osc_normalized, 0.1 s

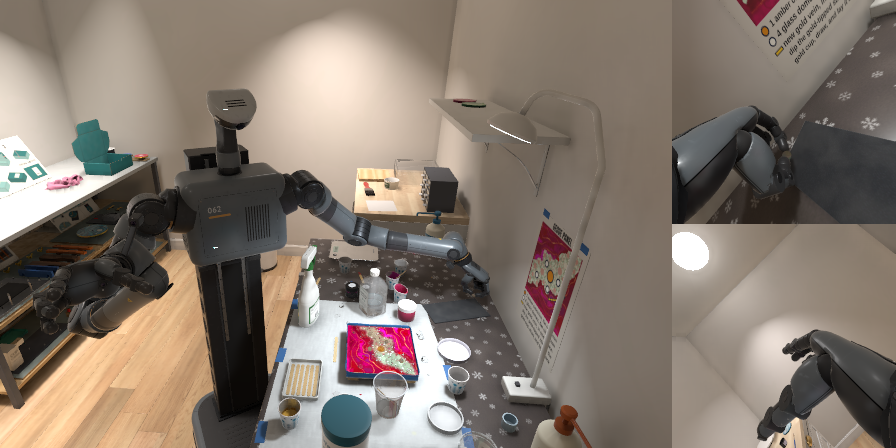R 561 -311 551, 95 32 7, 29 -92 26, 96, tips 17 -13 122, 29 106 123, 6 107 125, -18 107 121. L 307 804 43, -1 4 -100, -75 -66 -2, 0, tips 17 -33 108, 25 -55 109, 6 -44 69, -13 -41 62. Base. Camera 1122 -243 881, -80 44 -42, 47 88 2

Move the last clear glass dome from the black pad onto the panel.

[0.000, 0.000, 0.000, 0.000, 0.000, 0.000, -1.00, 0.000, 0.000, 0.000, 0.000, 0.000, 0.000, 0.000, 0.000, 0.000, 0.000, 0.000, 0.000, 0.013, -0.083, 0.056, 0.064, -0.016, -0.075, 1.00, 0.000, 0.000, 0.000, 0.000, 0.000, 0.000, 0.000, 0.000, 0.000, 0.000, 0.000, 0.000, 0.000, 0.000, 0.000]
